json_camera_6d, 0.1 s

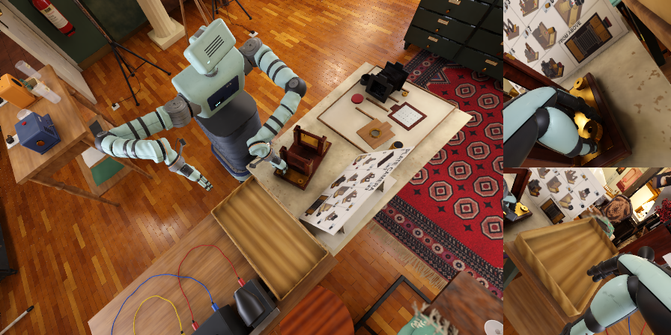R -199 52 897, 20 40 89, 75 52 -40, 81, tips 13 -10 103, 18 89 104, 3 90 105. L 140 17 1076, 20 40 89, -90 -29 34, 4, tips 2 -27 104, 24 -51 106, 6 -38 58. Base. Camera 1037, -20 -40 -89
{"right": {"position": [-0.199, 0.052, 0.897], "rotation": [0.628, -0.753, 0.197, 0.752, 0.521, -0.403], "gripper": 0.081, "thumb": [0.013, -0.010, 0.103], "index": [0.018, 0.089, 0.104], "middle": [0.003, 0.090, 0.105]}, "left": {"position": [0.140, 0.017, 1.076], "rotation": [-0.397, 0.867, -0.300, -0.895, -0.294, 0.335], "gripper": 0.004, "thumb": [0.002, -0.027, 0.104], "index": [0.024, -0.051, 0.106], "middle": [0.006, -0.038, 0.058]}, "base": [0.000, 0.000, 0.000]}

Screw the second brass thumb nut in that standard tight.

{"right": {"position": [-0.199, 0.052, 0.897], "rotation": [0.627, -0.753, 0.197, 0.752, 0.521, -0.403], "gripper": 0.081, "thumb": [0.013, -0.010, 0.103], "index": [0.018, 0.089, 0.104], "middle": [0.003, 0.090, 0.105]}, "left": {"position": [0.141, 0.017, 1.076], "rotation": [-0.398, 0.867, -0.300, -0.895, -0.295, 0.335], "gripper": 0.003, "thumb": [-0.002, -0.027, 0.104], "index": [0.027, -0.051, 0.106], "middle": [0.006, -0.038, 0.057]}, "base": [0.000, 0.000, 0.000]}
